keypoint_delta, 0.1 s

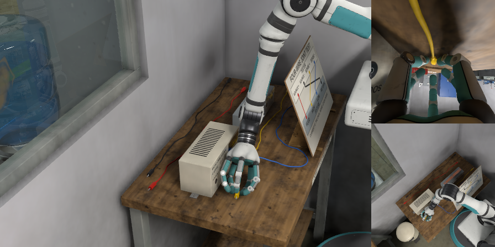R 112 1042 1325, -24 69 -68, 48 -52 -71, 39, tips 0 -27 146, 23 -6 145, 16 22 146, -16 22 146, -26 -8 147. Base. Camera 1069, -2 51 86, 100 5 0

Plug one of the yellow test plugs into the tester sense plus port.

R500504501507491489491509513t500510500i492501501m494492500r506492500l510503500 B500500500
